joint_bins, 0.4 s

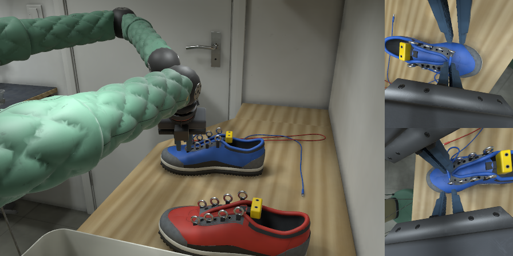R joints 91 23 -95 102 100 -59 -23, 717 155 96, -6 47 -88, 99 13 0, 14. L joints 98 59 -103 122 -104 62 -25, 715 224 90, 33 -22 -92, -94 -2 -34, 4. Torso joints 553. Base. Camera 863 -610 467, -15 91 -38, 99 15 -1

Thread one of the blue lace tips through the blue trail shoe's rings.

124 123 127 123 125 130 125 33 124 125 130 126 129 120 127 1 128 128 128 128
